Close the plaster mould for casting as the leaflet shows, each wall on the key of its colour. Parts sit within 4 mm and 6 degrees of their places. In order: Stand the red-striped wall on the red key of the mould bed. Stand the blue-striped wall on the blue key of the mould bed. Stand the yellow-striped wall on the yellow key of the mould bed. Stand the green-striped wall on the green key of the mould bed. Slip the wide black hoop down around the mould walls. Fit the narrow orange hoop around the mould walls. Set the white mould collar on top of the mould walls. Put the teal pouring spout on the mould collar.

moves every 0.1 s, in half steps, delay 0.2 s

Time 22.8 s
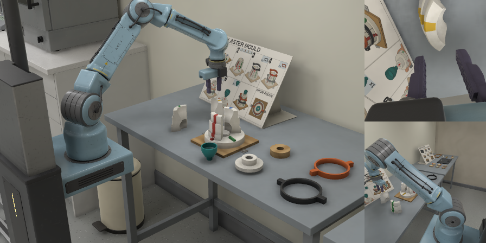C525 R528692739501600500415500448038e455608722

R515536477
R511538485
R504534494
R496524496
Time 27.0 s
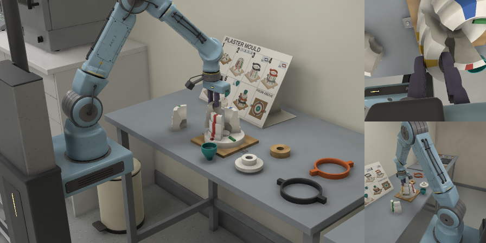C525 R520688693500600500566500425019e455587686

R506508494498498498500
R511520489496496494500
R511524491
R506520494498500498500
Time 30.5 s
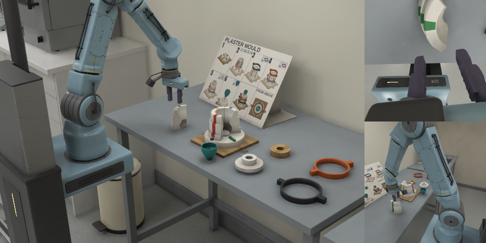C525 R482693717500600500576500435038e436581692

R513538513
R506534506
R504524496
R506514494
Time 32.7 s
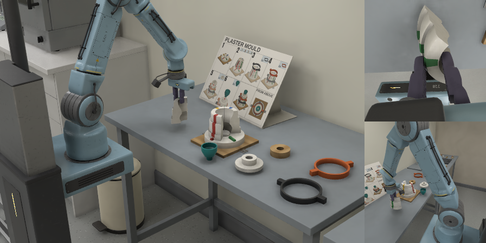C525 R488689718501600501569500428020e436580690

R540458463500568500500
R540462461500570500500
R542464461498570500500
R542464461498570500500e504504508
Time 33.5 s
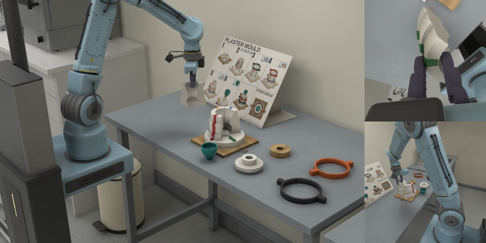C525 R507669701501600500467500406020e436579688

R540464461500570500500
R542464459500570500500
R540464459500568500500
R540466461500568500500
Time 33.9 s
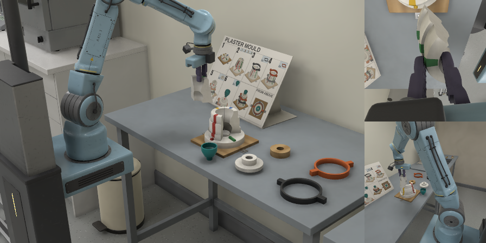C525 R514662693500600500427500431020e439581689

R542466461500570500500
R542466459500570500500
R542470459500568500500
R544476459500568500500
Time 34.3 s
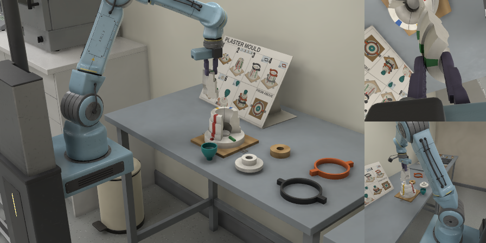C525 R525654683500600500401500484020e446584692

R545488457500568500500
R545506457500570500500
R542526461500570500500e556544523
R532552470500570500500
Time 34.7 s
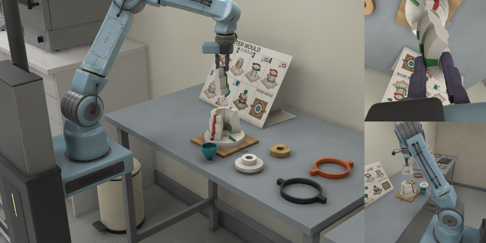C525 R533651676500600500405499530020e456591694

R521574479500566500500
R509594487500548500500
R504608496500530500500
R500602500500514500500
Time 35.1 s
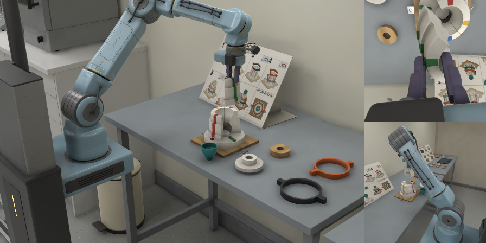C525 R540664670499600501431499572020e466601701

R498586500
R498562500
R498540500
R498518500
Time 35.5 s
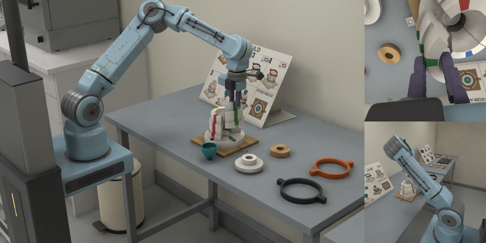C525 R540686669499600501438499579020e472609706

hold
hold
R494508506
R489520511502502502500
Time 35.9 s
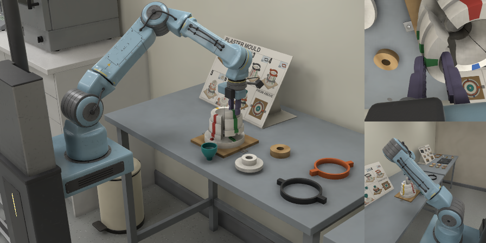C525 R540688669499600501438499579020e472610706

R489524511
R492520506
R494514504502500500500
R496510504
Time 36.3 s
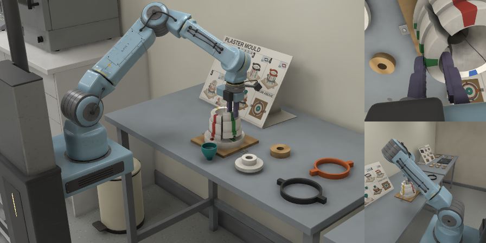C525 R538692671498600502439498579020e472611708

R498506502
hold
hold
R500502500500500500512
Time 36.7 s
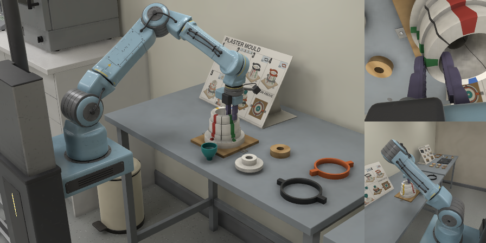C525 R537694672499600502439497579020e472612708

hold
hold
hold
R500498500
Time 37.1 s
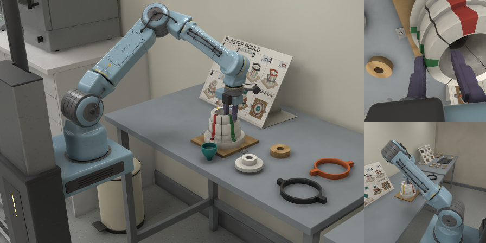C525 R537694672499600502439497579032e472612708

R502486498
R505468492
R509448479500506500503
R514442465502514498500
R526472438503534492500
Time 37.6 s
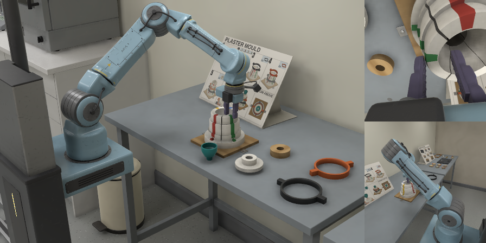C525 R538688670499600502440497580032e472609706

R537512412505554486500
R542536399505566484500
R540538399503570482500
R540538399501572480500e555562483
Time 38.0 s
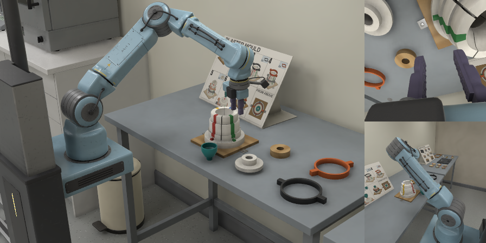C525 R545686656507600505466498594035e479613699

R540540399497570480500
R540540399495570480500
R540540397493572480500
R538538397489570483500
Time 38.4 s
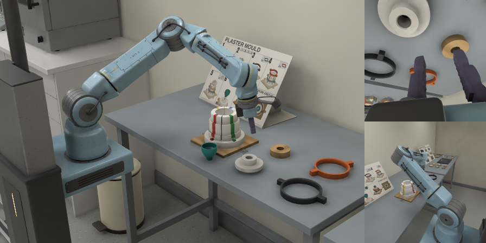C525 R554696631522597495525499597035e491627695

R536538398487566485500
R534536406489554487500
R529534420493534490500
R519530445496518496500
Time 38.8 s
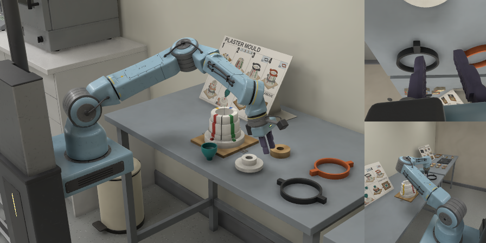C525 R562703612526594478564501577035e501646688

R510526469
R505516488
R502506496
hold
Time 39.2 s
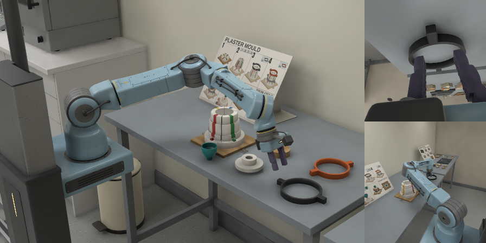C525 R565709602525593473573501569035e504652681

hold
R500516502
R500534502500500498500
R502546502
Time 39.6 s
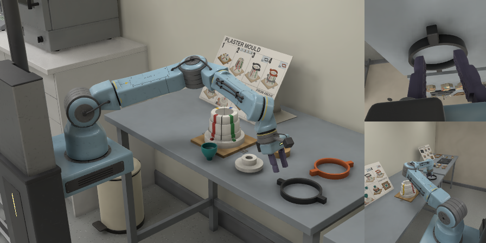C525 R565711602526593473572500569035e504653681

R504546498e506532498
R508536500500498500500e506530496
R510522503
R506510506
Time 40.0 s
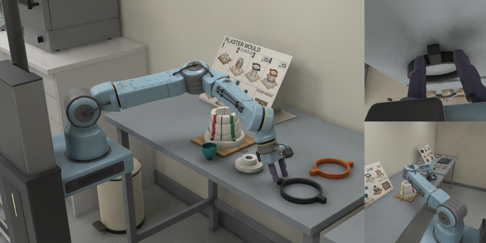C525 R566720602526593473572500569035e505659681

hold
hold
R500500500500500500465
hold
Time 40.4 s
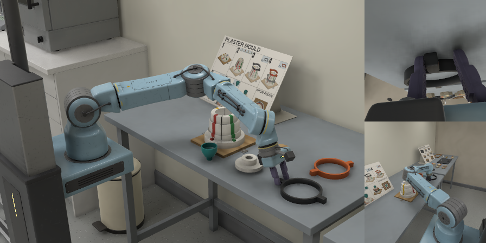C525 R567721603526593473572500570035e506660681

hold
hold
hold
hold
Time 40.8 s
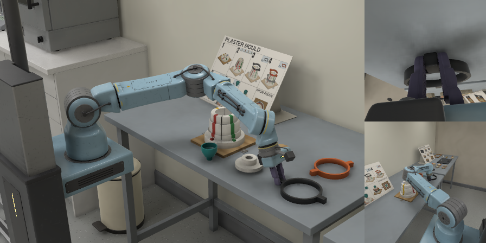C525 R567721603526593473572500570015e506660681

hold
hold
R500484500
R500466502500498500500
R499444508500486500500
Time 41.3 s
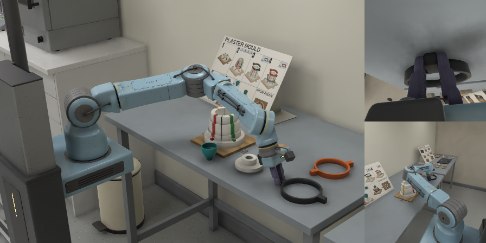C525 R567720603526593473572500570015e505659681

R497430516500472500500
R494428528500462498500
R492434537500458500500
R494448530500470500500
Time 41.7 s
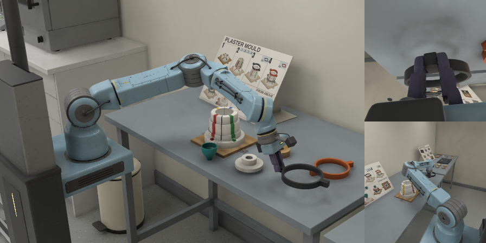C525 R567706606531593479557500582015e502646683

R495466518500484500500e489474509
R499484510e495492508
hold
hold
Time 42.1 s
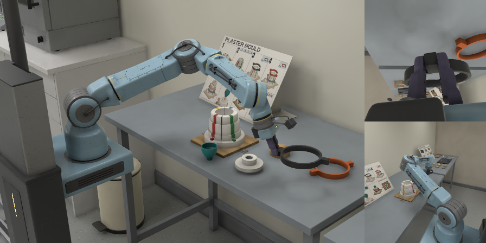C525 R565698611534593484544500590015e499639684

hold
R500484500
R498468504500496500500
R492460525500484500500
R485464547500470500500
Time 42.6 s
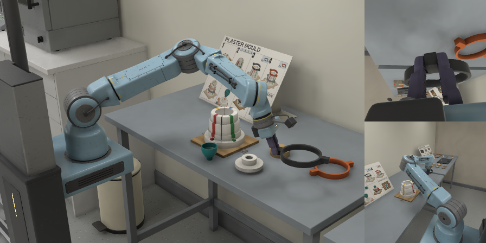C525 R565696611534593484544500590015e499636684

R483474555500452500500
R485482553500436500500
R487488547500430500500
R485490547500430500500
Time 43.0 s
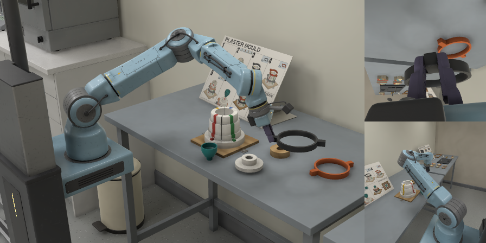C525 R562689621537593494516500599015e492624686

R485490545502430500500
R485490545502428500500e482464469
R483490545500428500500
R483490547500428502500
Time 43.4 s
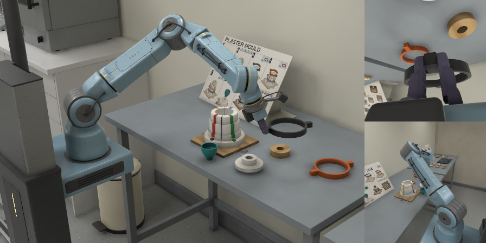C525 R559687632535592516458500591015e487614680

R483488545500428502500
R483490543502430500500
R481490543502430500500
R481488543500428500500
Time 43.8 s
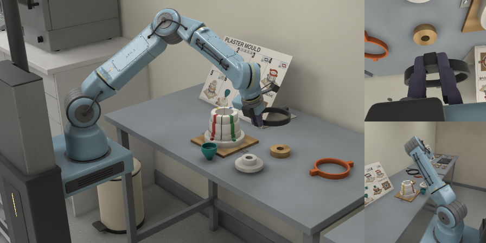C525 R555685641523593529421500561015e484608674

R483490543500430502500
R483490543500428502500
R481490541502430500500
R481490541502430500500
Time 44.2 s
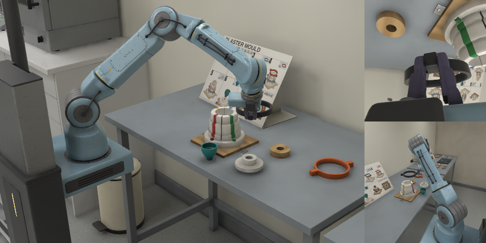C525 R551683650504593537401500512015e483606670

R481490541500430502500
R481492543500432502500
R479502547500444500500
R481514549500458500500
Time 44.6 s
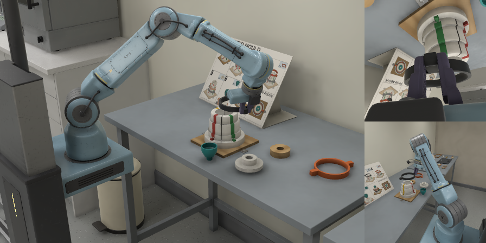C525 R546680660483593533411500454015e482606669

R486524535500478500500
R495528514
R498520502502500502500
hold
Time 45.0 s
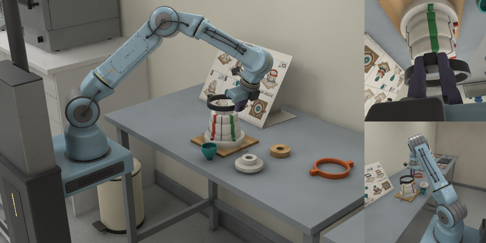C525 R543685668477593529422500438015e482606673

hold
hold
R504514502
R504530502500498498500
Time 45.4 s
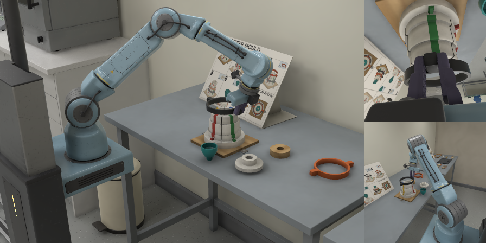C525 R543686668476593529422500438015e483606673

R504542500
R500542500
R500538498e515518509
R500530500
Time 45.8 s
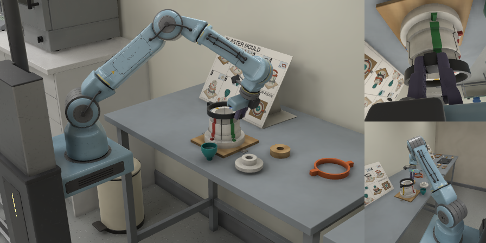C525 R543694668477593529422500437015e485610673

R500530500
R500536498
R500534500
R498528500
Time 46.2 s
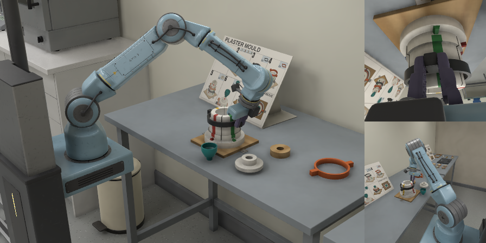C525 R544700668477593529422500437015e488613675

R498522500
R500514500
R500506500
hold
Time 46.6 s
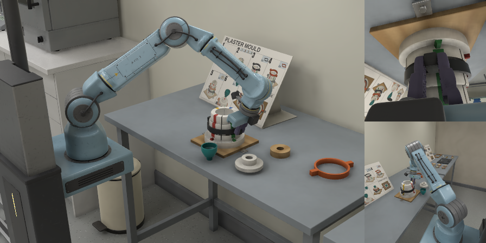C525 R543706668477593529422500437015e490616675

hold
R500500500500500500512
hold
hold
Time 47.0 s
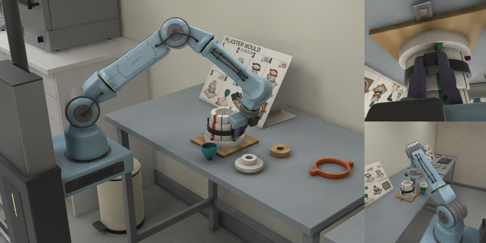C525 R543706668477593529422500437016e490616675

hold
R502498500
R504488502
R508474501500500500507
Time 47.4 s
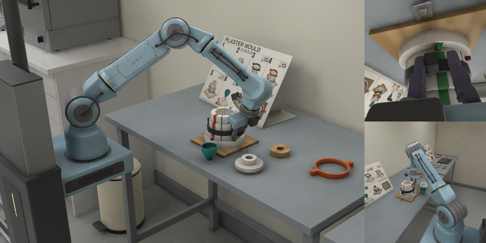C525 R544706668477593529422500437027e490616675

R515460489498496498500
R528458470496490496500
R545480447487472489500
R560506430481454481500
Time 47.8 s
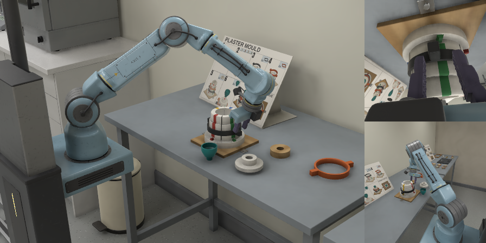C525 R547699665477594527424501434034e489615673

R565516424480444475500
R567516424480442469500
R568516426482440467500
R568516428488440467500
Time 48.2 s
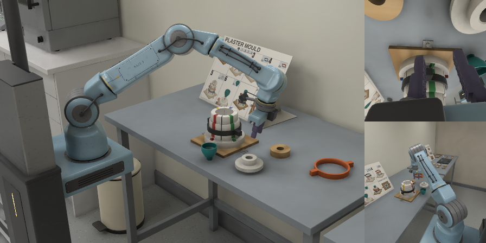C525 R563701647491600504460500408034e494621667

R568516428492442464500
R568514430494440462500
R568512434500440462500
R566514436504444464500
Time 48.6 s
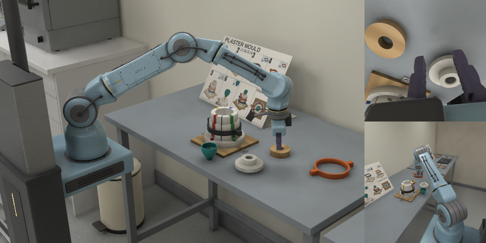C525 R578704633516599501504500400034e496624656

R562514438504456472500
R557512444503470480500
R540516459503484488500
R521520477
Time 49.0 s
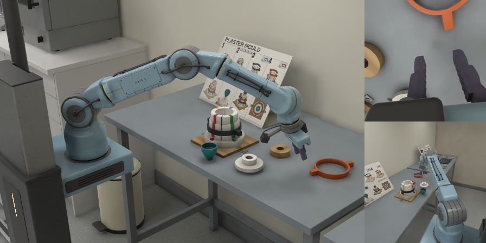C525 R589706621531595509531499405034e499635640

hold
R504504500
hold
R500502500
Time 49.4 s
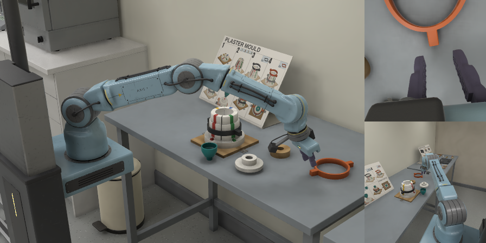C525 R592708618533594511534499406034e500640637

R500504500
R506508502
R514518503
R518532505
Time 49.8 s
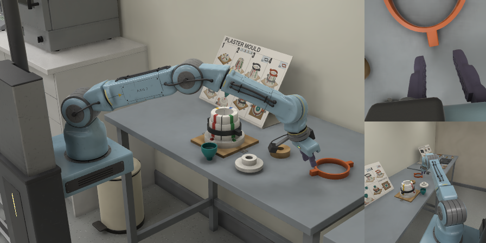C525 R593710619533594511533500406034e501642637

R518540505
R514540503
R508534501500498500500
R506524496
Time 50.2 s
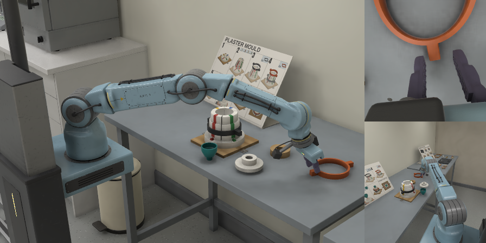C525 R596717619533594511533500406034e503651637

R505514492
hold
hold
R500500500
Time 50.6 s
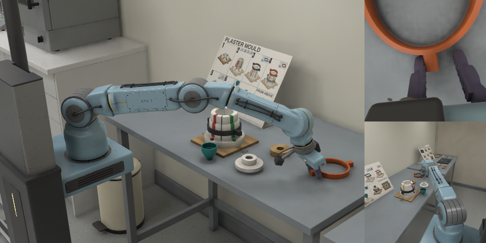C525 R597720618533594511534500406034e504657636

R500500500500500500466
hold
hold
hold
hold
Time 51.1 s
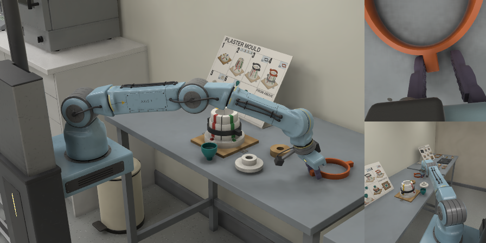C525 R597720618533594511534500406015e504657636

hold
hold
hold
R500484500
R498466502500502500500
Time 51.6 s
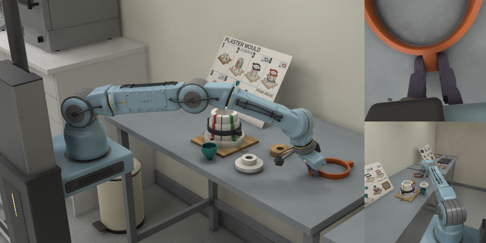C525 R597720618533594511534500406015e504657636

R489444511500504500500
R477434523500506500500
R466442538500512500500
R457462547500516500500
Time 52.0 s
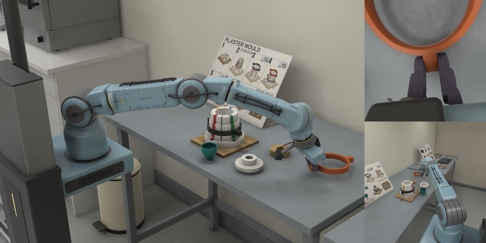C525 R595710621533594511532500405015e502644638

R451474551500520500500
R442470560500528500500
R432466572498536500500e457408589
R427462579498540502500e450414601
